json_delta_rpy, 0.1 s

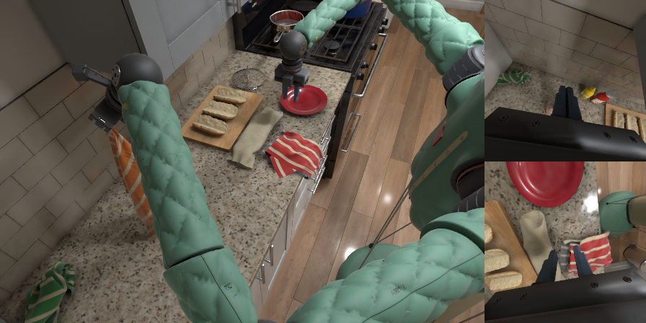R 613 -237 613, 0 0 -100, -99 14 0, 31. L 929 301 901, 73 0 -68, 0 -100 0, 2. Base. Camera 411 681 1366, 27 -58 -76, -94 -33 -8

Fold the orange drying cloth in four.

{"left": {"position": {"x": -12.1, "y": -1.9, "z": 13.4}, "rotation": {"roll": -0.1, "pitch": -0.9, "yaw": 0.5}, "grip": 0.00}}
